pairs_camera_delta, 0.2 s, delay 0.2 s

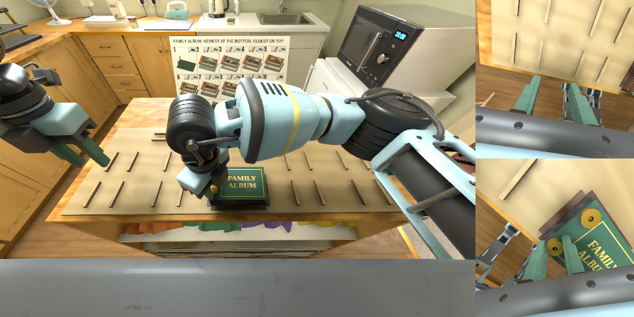R -64 78 403, 2 61 79, 49 -70 53, 24. L -306 4 329, 0 61 79, 100 -2 1, 42. Base. Head 0 52. Camera 437, 0 -62 -79

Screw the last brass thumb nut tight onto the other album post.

R: position x=+0 y=+0 z=+0 rotation rx=+1.3 ry=+29.9 rz=+38.4 grip=-8 | L: position x=+0 y=+0 z=+0 | base forward=+0 left=+0 turn_left=+0.0 | head pan=-0.1 tilt=-0.1
